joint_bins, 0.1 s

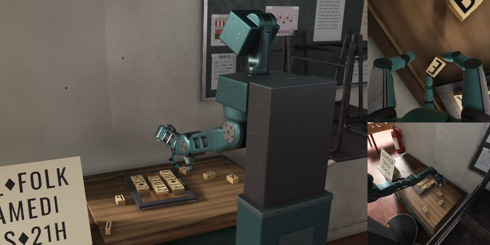R joints -1 60 30 -59 -72 -101, 709 -133 48, 13 -34 -93, -35 86 -36, 69, tips 0 -43 152, 37 21 152, -37 22 152. Torso joints 541. Base. Camera -847 669 765, 86 -43 -28, -45 -89 1

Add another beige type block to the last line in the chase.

128 129 126 128 129 129 101 128 132 128 124 126 128 132 126 128 128 128 128 128
